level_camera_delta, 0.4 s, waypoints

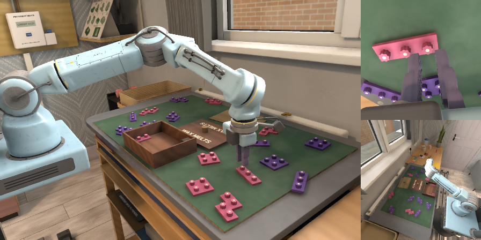R 137 385 659, 0 100 0, -34 0 94, 16. Base. Camera 431, -3 37 93, 100 8 0

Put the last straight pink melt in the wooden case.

R500518500501500500500 B500500500
